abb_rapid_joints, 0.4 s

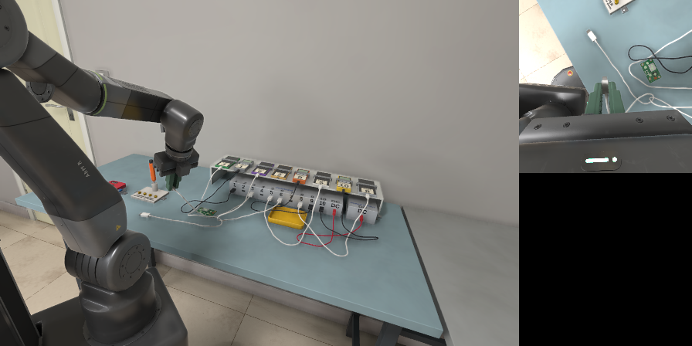R joints -36 -9 114 23 66 -72, 252 161 168, -6 39 -92, 99 17 0, 10. Torso joints 339. Base. Camera 44 -508 505, 57 72 -40, 80 -60 5
MoveAbsJ [-35.6,-9.2,113.7,22.8,66.5,-71.5], vmax, fine, tool0;
g_MoveTo 9.8;
Set_torso [339.1];
Set_base [0.0,0.0,0.0];

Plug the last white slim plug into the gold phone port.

MoveAbsJ [-13.7,-4.6,105.3,22.0,71.1,-71.8], vmax, fine, tool0;
g_MoveTo 0.0;
